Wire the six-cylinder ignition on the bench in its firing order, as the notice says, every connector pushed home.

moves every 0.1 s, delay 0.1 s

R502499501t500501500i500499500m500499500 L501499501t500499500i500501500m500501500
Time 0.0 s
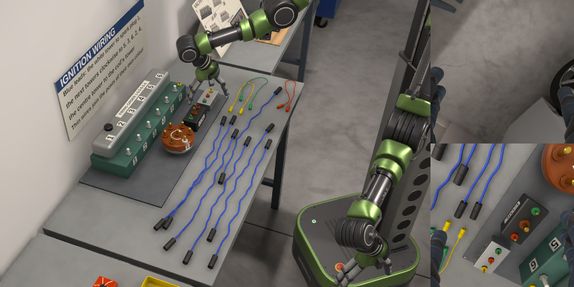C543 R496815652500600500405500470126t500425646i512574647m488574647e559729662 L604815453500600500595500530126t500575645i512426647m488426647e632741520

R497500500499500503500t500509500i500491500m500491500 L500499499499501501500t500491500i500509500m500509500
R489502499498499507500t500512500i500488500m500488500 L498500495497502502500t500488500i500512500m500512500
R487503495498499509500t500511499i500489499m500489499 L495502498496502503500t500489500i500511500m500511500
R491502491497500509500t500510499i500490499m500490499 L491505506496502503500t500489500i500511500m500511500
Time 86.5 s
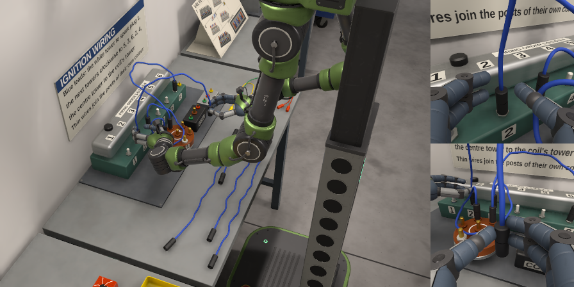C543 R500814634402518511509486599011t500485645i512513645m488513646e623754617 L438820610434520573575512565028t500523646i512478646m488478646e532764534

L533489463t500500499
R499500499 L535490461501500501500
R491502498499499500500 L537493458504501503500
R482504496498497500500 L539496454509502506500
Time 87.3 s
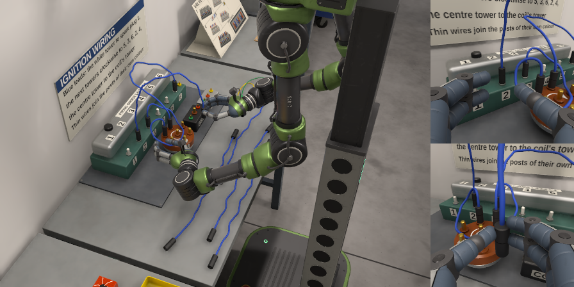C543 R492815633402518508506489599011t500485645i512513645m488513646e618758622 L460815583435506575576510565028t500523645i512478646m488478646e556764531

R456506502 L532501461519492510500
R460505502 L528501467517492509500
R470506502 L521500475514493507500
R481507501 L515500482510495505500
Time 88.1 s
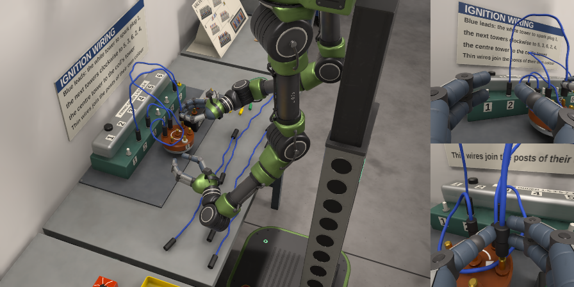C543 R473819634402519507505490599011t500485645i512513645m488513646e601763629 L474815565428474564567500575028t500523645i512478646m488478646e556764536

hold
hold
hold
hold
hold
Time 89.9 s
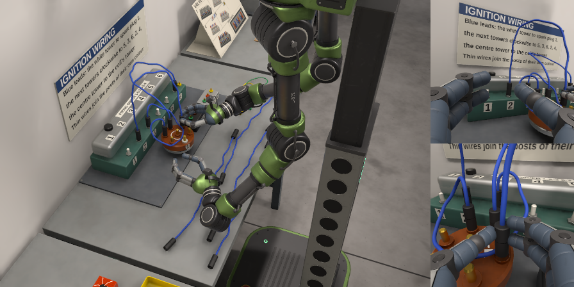C543 R474826634402519508506491599011t500486645i512514646m488513646e597764630 L475815565428474564567500575028t500523645i512478646m488478646e556764535

R502517500t500529483i500477490m500477489
hold
hold
R501512500i500476489
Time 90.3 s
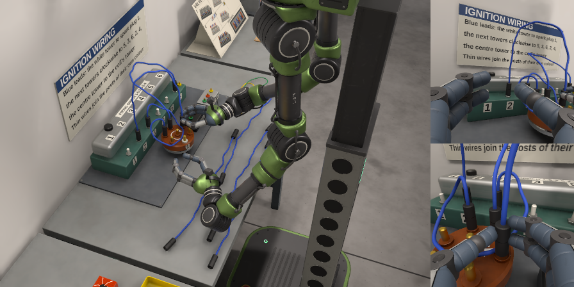C543 R474827634402517507506491599010t500487644i512515646m488513646e596764631 L475814565428474564567500575028t500523645i512478646m488478646e556764535

R501509501
R501505501
R500503500
R500502500
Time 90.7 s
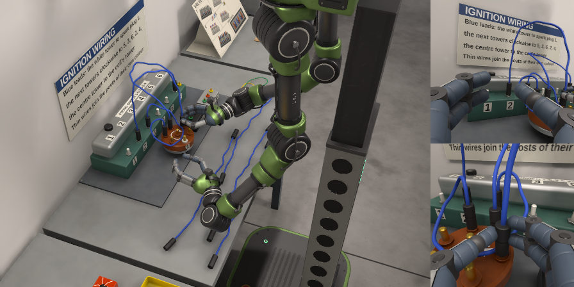C543 R474827634402518508506491599010t500487644i512515646m488513646e596764630 L475815565428474564567500575028t500523645i512478646m488478646e556764535

hold
hold
hold
hold
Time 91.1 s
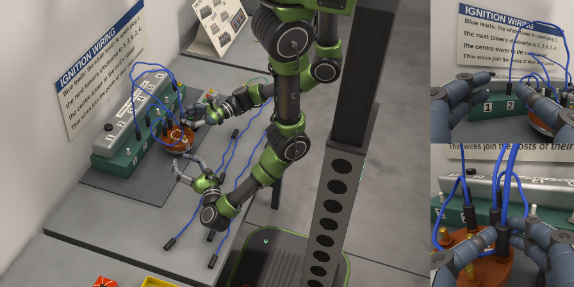C543 R474826634402519508506491599010t500487644i512515646m488513646e597764630 L475815565428474564567500575028t500523645i512478646m488478646e556764536

hold
L498501503500501498500t500498500i500502500m500502500
L496503508500503495500
L492506515500506491500t500489497i500509498m500509498
L489508521500508488500t500498500i500502500m500502500
L486510526499510484500t500491497i500508498m500508498
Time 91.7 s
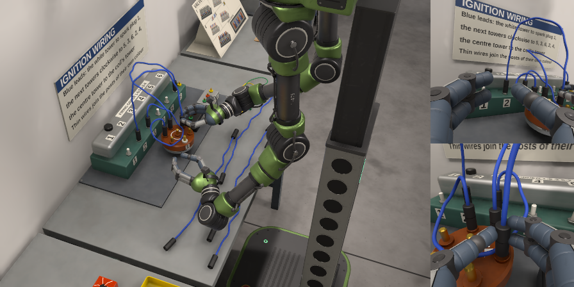C543 R474826634402519508506491599010t500487644i512515646m488513646e597764630 L473816568429478567569496572017t500517644i512483646m488482646e555764535

L485511529499510482500t500503502i500498501m500499501
L484512530499510480500i500498501
L484512530499509480500
L484511529498508479500
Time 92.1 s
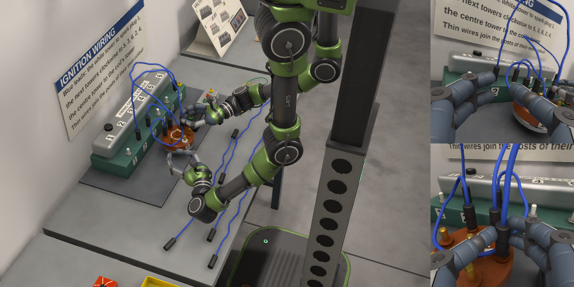C543 R474826634402519508506491599010t500487644i512515646m488513646e597764630 L468820577434492575575482564018t500518645i512483646m488483646e551764532

L485511529498507479500
L485510528498506478500
L486510526498505478500
L487509525499504478500
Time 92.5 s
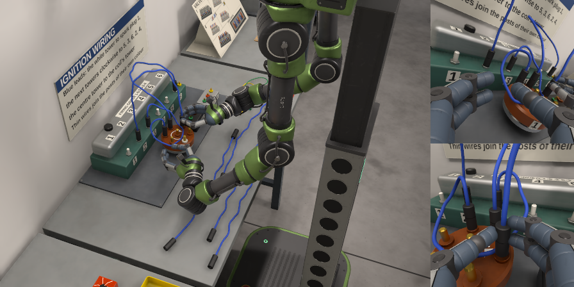C543 R474826634402519508506491599010t500487644i512515646m488513646e597764630 L464824587440509580573466559019t500519646i512482647m488482646e546765531

L488508523499503478500
L489508522499502477500
L489507520499502477500
L490507518499501478500
